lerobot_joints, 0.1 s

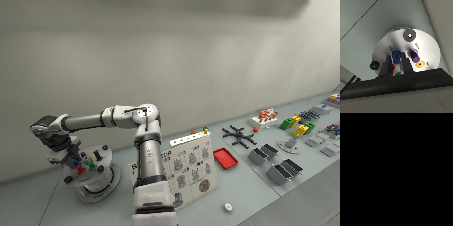R joints 17 104 -94 95 -76 84 9, 698 281 207, 0 2 -100, 93 -37 0, 27. Torso joints 689. Base. Camera 253 -30 699, 78 -28 -56, -34 -94 0
{"j1.pos": 16.6, "j2.pos": 103.8, "j3.pos": -93.9, "j4.pos": 95.1, "j5.pos": -76.4, "j6.pos": 84.1, "j7.pos": 9.1, "grip.pos": 25, "t1.pos": 689.0, "forward.pos": 0.0, "left.pos": 0.0, "turn_left.pos": 0.0}

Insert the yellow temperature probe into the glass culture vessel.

{"j1.pos": 16.6, "j2.pos": 104.0, "j3.pos": -93.7, "j4.pos": 95.1, "j5.pos": -76.2, "j6.pos": 84.2, "j7.pos": 9.0, "grip.pos": 25, "t1.pos": 689.0, "forward.pos": -0.1, "left.pos": 0.0, "turn_left.pos": 0.0}
